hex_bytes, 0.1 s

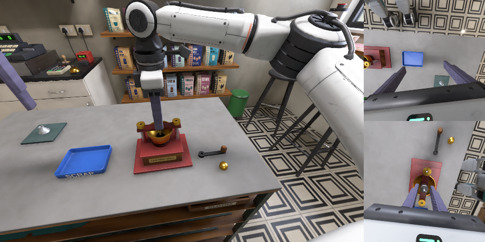R -73 277 345, 0 100 0, 17 0 -99, 38. L -413 169 251, 0 100 0, -94 0 -35, 128. Base. Camera 434, 0 63 78, 100 0 0

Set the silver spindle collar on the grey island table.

7FC7FF803800800800FFD800800800800800800000800800800
